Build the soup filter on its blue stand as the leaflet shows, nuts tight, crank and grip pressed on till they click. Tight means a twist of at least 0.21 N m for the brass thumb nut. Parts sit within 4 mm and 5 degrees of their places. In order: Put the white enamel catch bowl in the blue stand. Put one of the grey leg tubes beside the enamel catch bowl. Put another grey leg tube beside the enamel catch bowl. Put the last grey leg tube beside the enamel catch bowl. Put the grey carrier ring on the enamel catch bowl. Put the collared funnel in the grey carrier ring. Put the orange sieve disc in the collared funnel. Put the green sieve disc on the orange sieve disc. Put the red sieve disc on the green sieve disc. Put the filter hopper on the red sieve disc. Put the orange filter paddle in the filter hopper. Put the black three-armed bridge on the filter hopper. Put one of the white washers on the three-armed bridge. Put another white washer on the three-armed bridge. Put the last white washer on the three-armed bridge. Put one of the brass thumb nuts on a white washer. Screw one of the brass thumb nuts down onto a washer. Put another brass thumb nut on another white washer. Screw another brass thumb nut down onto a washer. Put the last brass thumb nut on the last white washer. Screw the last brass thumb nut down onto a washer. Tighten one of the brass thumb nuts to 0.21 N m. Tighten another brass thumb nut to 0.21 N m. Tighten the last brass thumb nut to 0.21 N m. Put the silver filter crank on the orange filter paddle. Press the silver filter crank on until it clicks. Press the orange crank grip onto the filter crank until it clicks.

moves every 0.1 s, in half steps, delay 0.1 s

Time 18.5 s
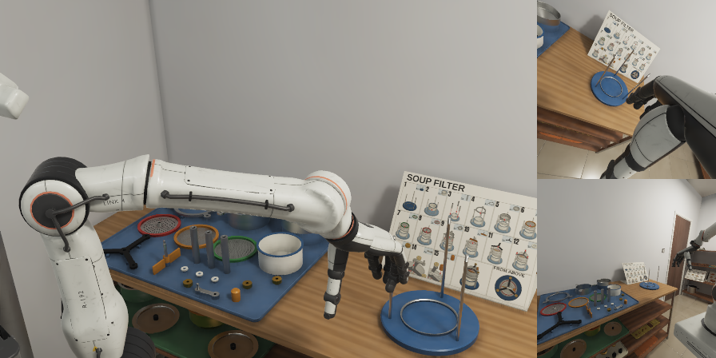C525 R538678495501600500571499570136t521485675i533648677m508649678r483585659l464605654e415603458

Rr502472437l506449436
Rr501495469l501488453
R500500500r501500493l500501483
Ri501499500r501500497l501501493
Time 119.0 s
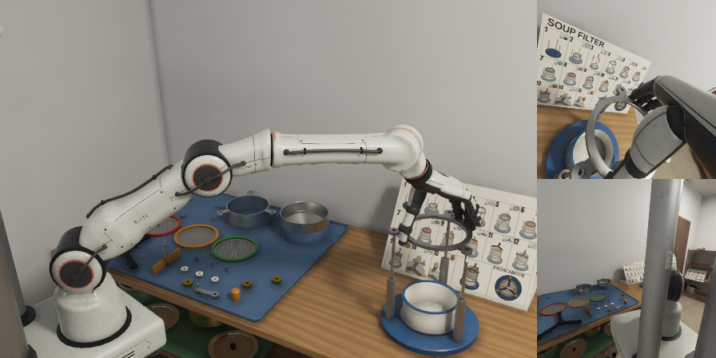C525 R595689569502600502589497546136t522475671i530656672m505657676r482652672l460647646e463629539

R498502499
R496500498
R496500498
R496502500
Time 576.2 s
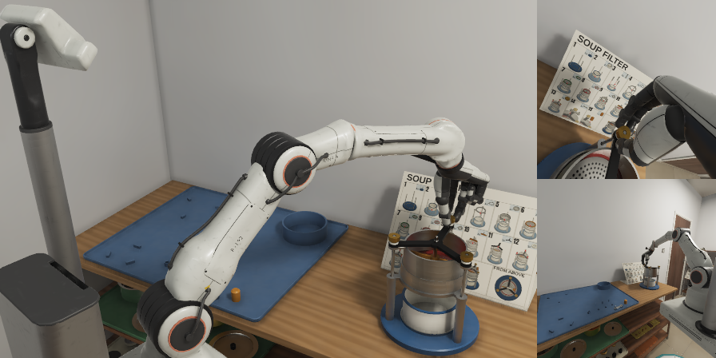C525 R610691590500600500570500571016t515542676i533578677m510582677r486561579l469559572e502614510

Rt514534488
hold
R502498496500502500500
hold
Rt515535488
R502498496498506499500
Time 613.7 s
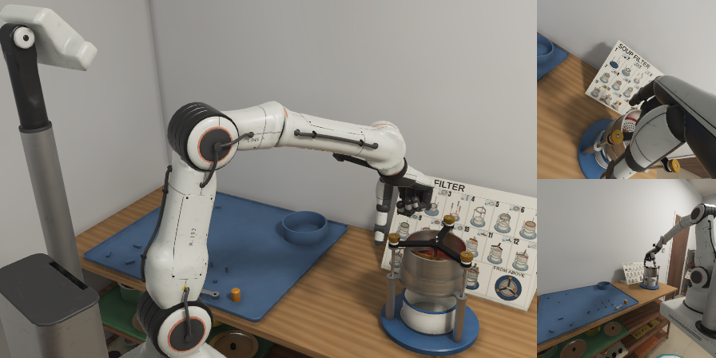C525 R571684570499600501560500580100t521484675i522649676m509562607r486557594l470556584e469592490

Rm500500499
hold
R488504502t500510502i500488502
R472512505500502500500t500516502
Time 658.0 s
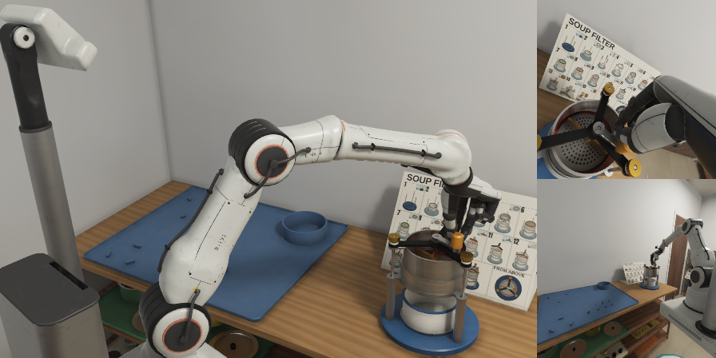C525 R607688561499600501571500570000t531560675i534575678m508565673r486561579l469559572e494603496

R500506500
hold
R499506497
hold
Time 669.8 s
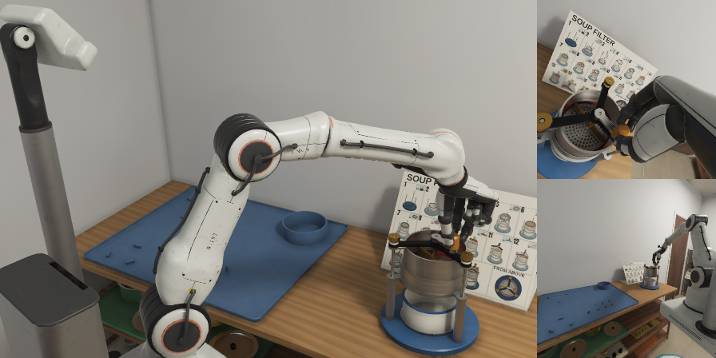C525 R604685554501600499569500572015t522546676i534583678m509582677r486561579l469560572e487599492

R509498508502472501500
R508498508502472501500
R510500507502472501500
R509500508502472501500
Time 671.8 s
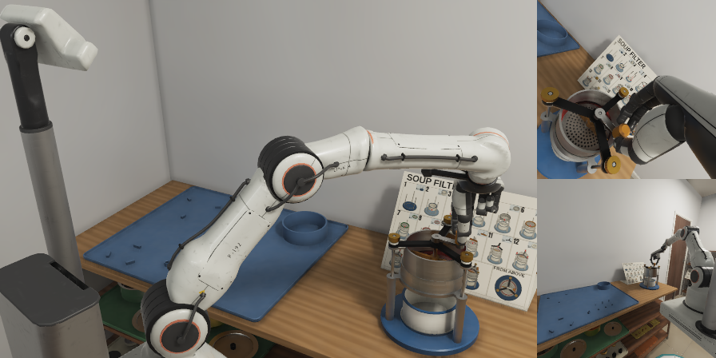C525 R609685559500600500527500596022t521542676i534587678m509585677r486561580l469560572e506612496

Rt500494500m500511500r500498505l501497507
Rr500495506l501499504
Rr500497506l501498507
Rm500500501r500498505l501499506
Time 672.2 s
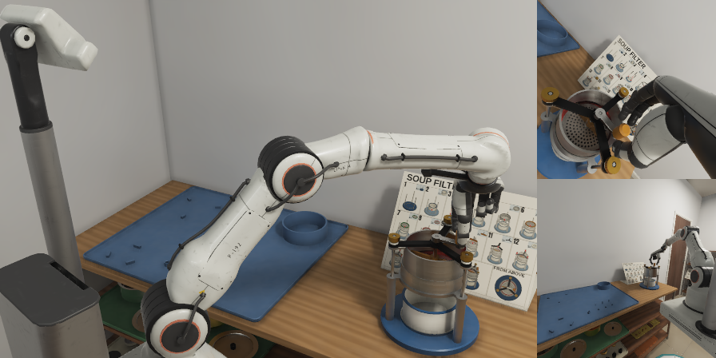C525 R609685559500600500527500596041t521535676i534597678m509598677r486556588l469557579e506612496

Rl501498504
Rr500500503l500500502
R498496499l500500501
R498492499r500501502
R498486499
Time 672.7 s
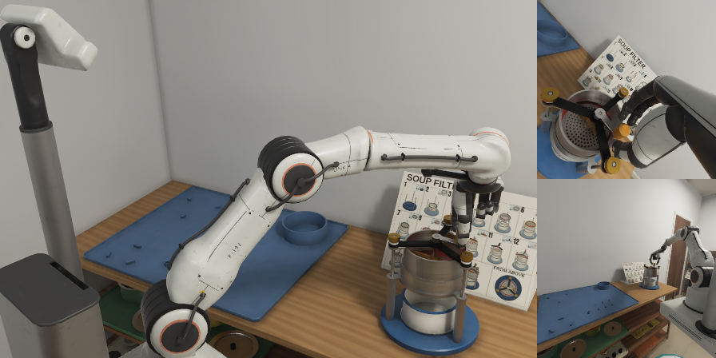C525 R609685559500600500527500596041t521535676i534597678m509598678r486556592l469556584e506612496

R498476499
R496464498r500500501
R496442494
R494424482
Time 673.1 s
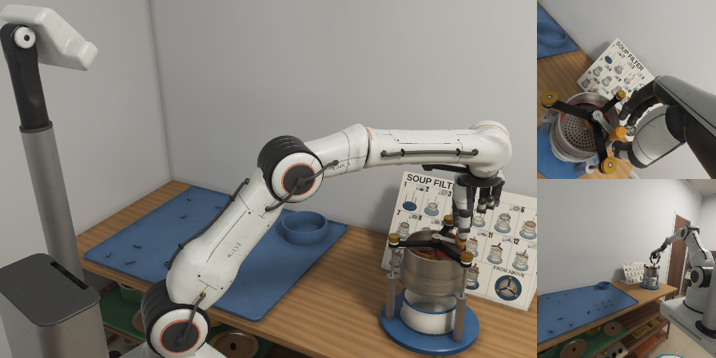C525 R609679558500600500527500596041t521535676i534597678m509598678r486557594l469555584e505611495

R485422453
R475432424
R473444419
R478454430
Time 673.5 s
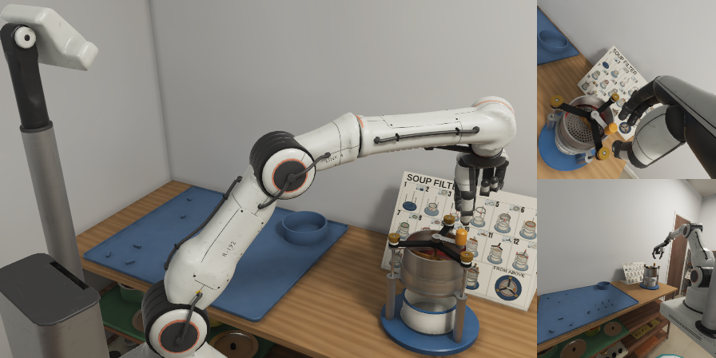C525 R606665549501600500527500596041t521535676i534597678m509598678r486557594l469555584e501607491

R481464442
R484470450
R486474461
R490482472
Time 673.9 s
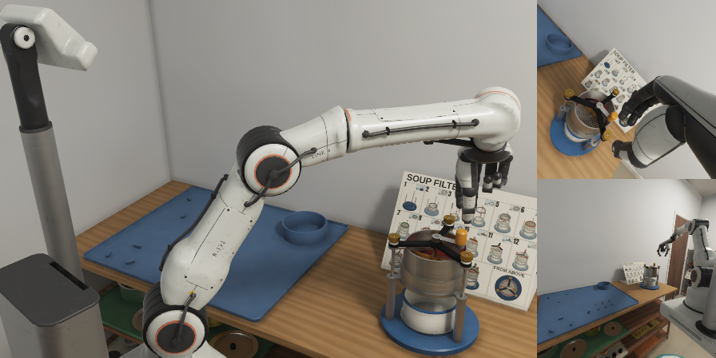C525 R602656535501600500527499596041t521535676i534597678m509598678r486557594l469555584e495603485

R495490487499500502500
hold
hold
R496500498
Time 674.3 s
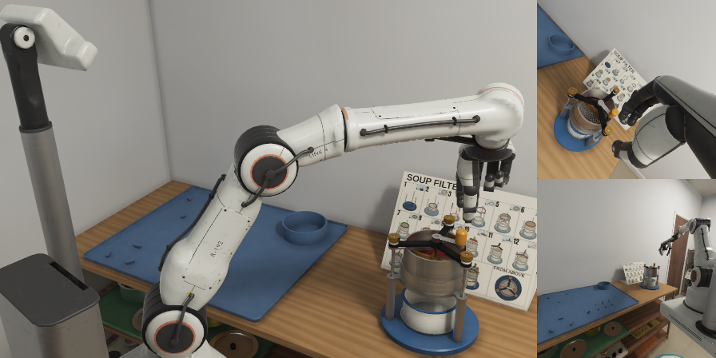C525 R602654532500600500527500596041t521535676i534597678m509598678r486557594l469555584e495603485

hold
hold
hold
hold
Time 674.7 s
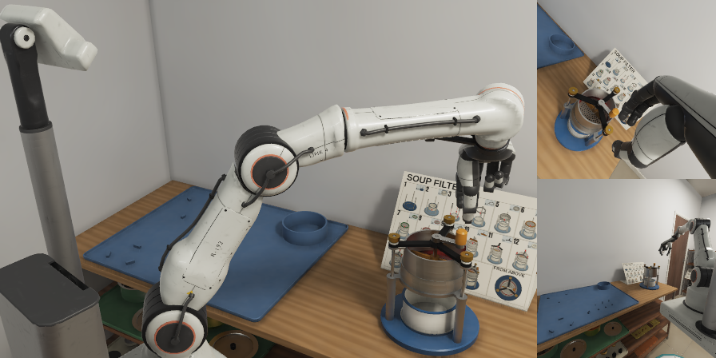C525 R601654532500600500527500596041t521535676i534597678m509598678r486557594l469555584e495603485

hold
hold
hold
hold
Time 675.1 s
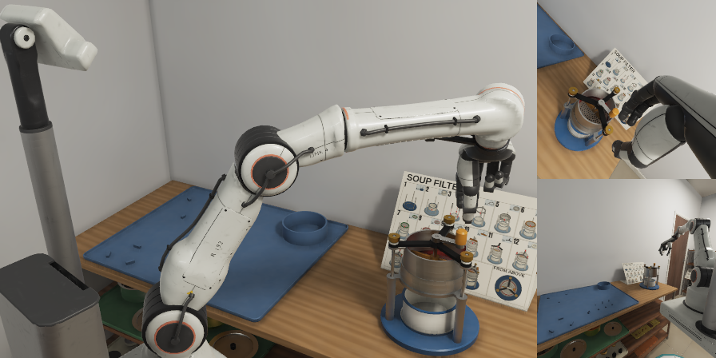C525 R601654532500600500527500596041t521535676i534597678m509598678r486557594l469555584e495603485

done
